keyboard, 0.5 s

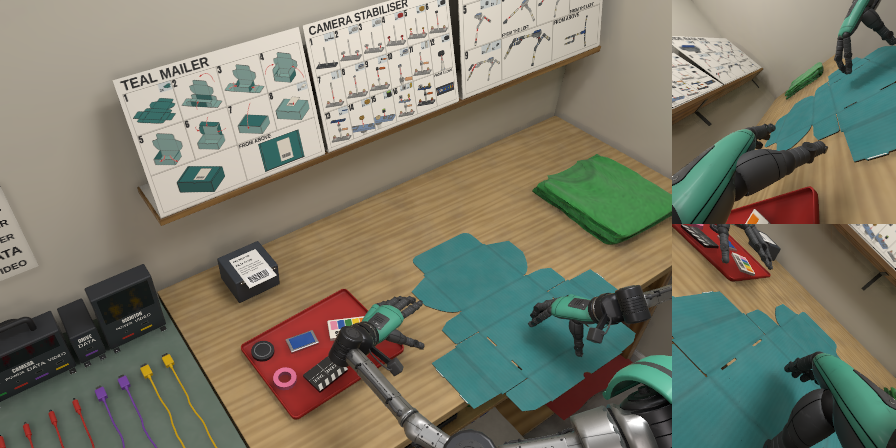R 477 1124 876, -4 100 4, -71 -5 71, 96, tips 15 -12 123, 21 106 124, 4 106 125, -13 107 122, -28 104 102. L 119 1122 885, 25 91 34, -55 42 -72, 69, tips 78 -50 106, 25 -134 108, 4 -134 117, -14 -125 114, -31 -107 101. Base. Camera 2019, -1 66 75, 100 2 0

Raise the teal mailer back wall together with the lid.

R> f1 L> f3 w1 x39 thumb -16 -18 -11 index 0 -2 -2 middle 0 -8 -7 ring -2 -9 -10 little -4 -7 -6
